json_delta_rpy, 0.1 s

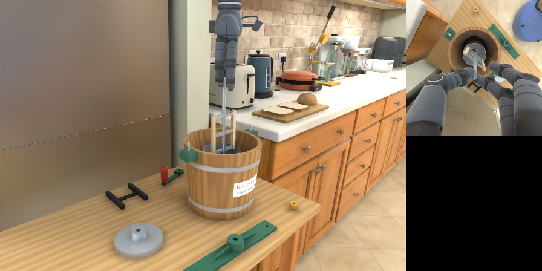R 528 -739 385, -1 0 -100, -22 98 0, 11, tips 0 -10 173, 15 39 178, -15 9 173. Base. Camera 290 39 513, 34 -88 -34, -93 -37 2

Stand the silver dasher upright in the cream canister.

{"arm": {"position": {"x": -0.4, "y": 0.2, "z": -17.1}, "grip": 0.00}}
